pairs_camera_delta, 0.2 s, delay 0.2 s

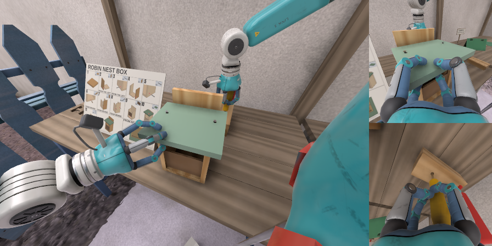R 174 -83 511, 14 70 70, 54 -65 54, 18, tips 0 1 110, 7 0 118, 0 32 124, -8 0 118. L -57 30 290, 81 -35 47, 42 -20 -88, 17, tips 0 17 121, 19 0 122, 0 -13 123, -13 0 122. Base. Head -42 38. Camera 1248, 0 -79 -62

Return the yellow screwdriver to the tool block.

R: position x=+1 y=+4 z=+3 rotation rx=+0.1 ry=+0.0 rz=+0.0 grip=-15 thumb thumb_x=+0 thumb_y=+16 thumb_z=-14 index index_x=-35 index_y=+0 index_z=-42 middle middle_x=+0 middle_y=-60 middle_z=-59 ring ring_x=+36 ring_y=+0 ring_z=-45 | L: position x=+0 y=+0 z=-1 rotation rx=+0.1 ry=+0.5 rz=-0.6 grip=-15 thumb thumb_x=+0 thumb_y=-35 thumb_z=-32 index index_x=-46 index_y=+0 index_z=-53 middle middle_x=+0 middle_y=+45 middle_z=-58 ring ring_x=+43 ring_y=+0 ring_z=-55 | base forward=+0 left=+0 turn_left=+0.0
